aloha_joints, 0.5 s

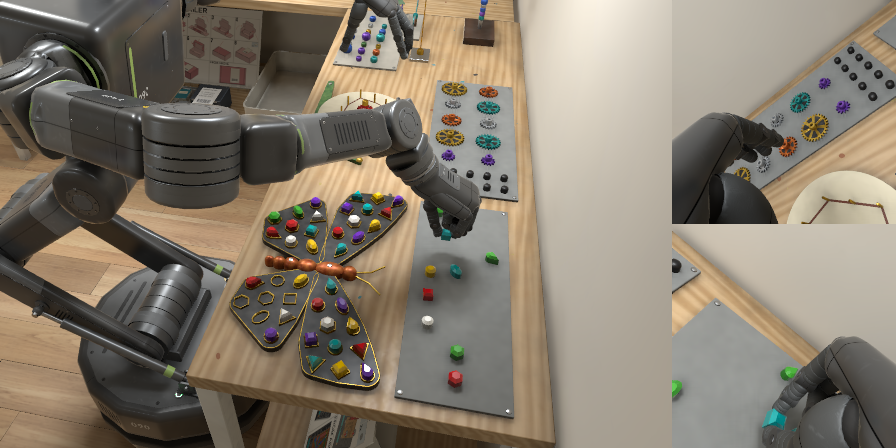R joints 112 28 -117 89 -115 52 -108, 627 -110 834, 1 0 -100, 100 6 1, 3, tips 15 33 125, 16 59 126, 7 44 67, -10 40 60, -21 40 54. L joints 84 60 -53 130 66 -98 60, 448 231 961, 0 0 -100, -100 0 0, 96, tips 15 12 123, 21 -106 124, 4 -106 125, -13 -107 122, -28 -104 102. Torso joints 192. Base. Camera 583 -776 1467, -15 71 -69, 98 20 0
[1.474, 1.041, -0.921, 2.264, 1.155, -1.703, 1.053, 1.00, 0.015, 0.012, 0.123, 0.021, -0.106, 0.124, 0.004, -0.106, 0.125, -0.013, -0.107, 0.122, -0.028, -0.104, 0.102, 1.959, 0.481, -2.038, 1.553, -2.004, 0.911, -1.881, 0.03, 0.015, 0.033, 0.125, 0.016, 0.059, 0.126, 0.007, 0.044, 0.067, -0.010, 0.040, 0.060, -0.021, 0.040, 0.054, 0.192, 0.000, 0.000, 0.000]

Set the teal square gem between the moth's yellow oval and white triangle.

[1.476, 1.041, -0.920, 2.263, 1.155, -1.705, 1.052, 1.00, 0.015, 0.012, 0.123, 0.021, -0.106, 0.124, 0.004, -0.106, 0.125, -0.013, -0.107, 0.122, -0.028, -0.104, 0.102, 2.086, 0.865, -2.132, 2.057, -2.155, 0.953, -1.818, 0.00, 0.016, 0.041, 0.123, 0.017, 0.051, 0.124, 0.007, 0.044, 0.067, -0.010, 0.041, 0.059, -0.021, 0.040, 0.054, 0.192, 0.000, 0.000, 0.000]
